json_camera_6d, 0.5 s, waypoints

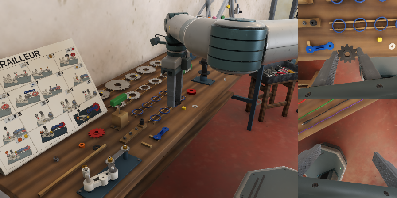R 714 -435 1514, 0 89 46, 93 -17 33, 128. L 89 4 971, 1 89 47, 47 -41 78, 46. Base. Camera 1323, 0 -89 -46
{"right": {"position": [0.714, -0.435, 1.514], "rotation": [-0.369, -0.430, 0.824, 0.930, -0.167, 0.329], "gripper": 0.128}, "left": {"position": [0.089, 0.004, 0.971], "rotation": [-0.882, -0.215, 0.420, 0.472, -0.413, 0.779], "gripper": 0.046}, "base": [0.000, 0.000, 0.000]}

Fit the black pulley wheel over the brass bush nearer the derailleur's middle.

{"right": {"position": [0.713, -0.435, 1.514], "rotation": [-0.369, -0.430, 0.824, 0.930, -0.169, 0.328], "gripper": 0.128}, "left": {"position": [-0.039, 0.083, 0.821], "rotation": [-0.853, -0.241, 0.463, 0.522, -0.392, 0.757], "gripper": 0.041}, "base": [0.000, 0.000, 0.000]}
